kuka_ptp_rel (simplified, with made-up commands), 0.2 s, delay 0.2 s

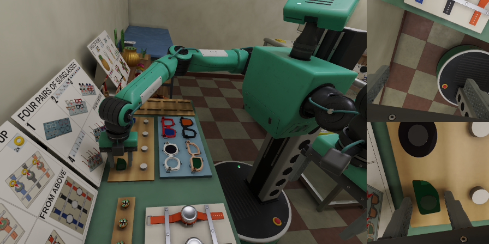R joints 94 -6 -107 45 -76 80 -32, 722 78 16, 1 -1 -100, -99 14 -1, 47. L joints 19 115 -4 125 119 -90 30, 367 446 223, 0 0 -100, 0 -100 0, 110. Torso joints 477. Base. Camera 710 564 524, -31 -77 -57, -95 30 11

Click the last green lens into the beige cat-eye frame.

R: PTP_REL {A1 -0.05, A2 -0.17, A3 -0.01, A4 -0.30, A5 0.02, A6 0.12, A7 -0.15}
R: GRIP(26.0)
